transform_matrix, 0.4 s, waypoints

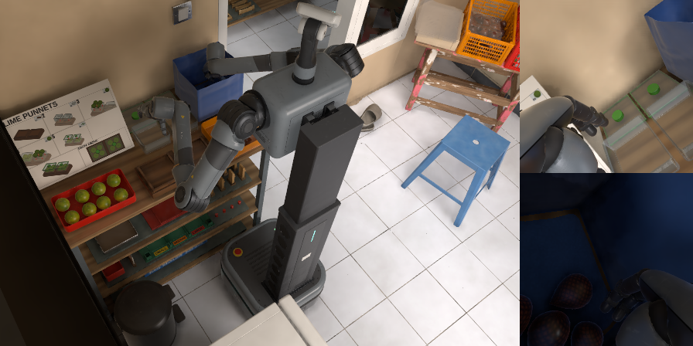R 632 -69 71, -23 -43 -87, 90 24 -36, 59, tips 16 9 124, 27 84 125, 6 85 124, -13 40 66. L 464 318 189, 0 -1 -100, -100 -2 0, 96, tips 17 13 122, 29 -106 123, 6 -107 125, -18 -107 121. Base. Camera -754 814 1726, 43 -37 -82, -57 -82 7
right matrix: -0.366 0.902 -0.230 0.632 0.869 0.242 -0.432 -0.069 -0.333 -0.358 -0.872 0.071; gripper: 0.059; thumb: 0.016 0.009 0.124; index: 0.027 0.084 0.125; middle: 0.006 0.085 0.124; ring: -0.013 0.040 0.066
left matrix: 0.022 -1.000 0.003 0.464 -1.000 -0.022 -0.011 0.318 0.011 -0.002 -1.000 0.189; gripper: 0.096; thumb: 0.017 0.013 0.122; index: 0.029 -0.106 0.123; middle: 0.006 -0.107 0.125; ring: -0.018 -0.107 0.121
base: 0.000 0.000 0.000

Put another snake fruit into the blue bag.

right matrix: -0.560 0.806 -0.193 0.590 0.789 0.449 -0.419 -0.059 -0.251 -0.387 -0.887 0.223; gripper: 0.064; thumb: 0.016 0.007 0.124; index: 0.027 0.086 0.125; middle: 0.006 0.087 0.124; ring: -0.013 0.041 0.066
left matrix: 0.022 -1.000 0.003 0.464 -1.000 -0.022 -0.011 0.317 0.011 -0.003 -1.000 0.189
